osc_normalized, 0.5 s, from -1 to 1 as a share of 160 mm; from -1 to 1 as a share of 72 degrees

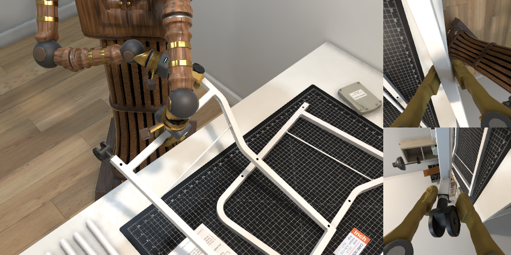R 352 233 985, 26 93 -26, -43 -13 -89, 32. L 558 154 965, -27 -26 -93, -55 -75 37, 17. Camera 1299 251 1878, -65 -2 -76, -5 100 1

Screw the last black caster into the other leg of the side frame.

[-0.018, 0.003, -0.027, 0.184, 0.252, -0.122, 0.36, 0.000, 0.000, 0.000, 0.000, 0.000, 0.000, 1.00]
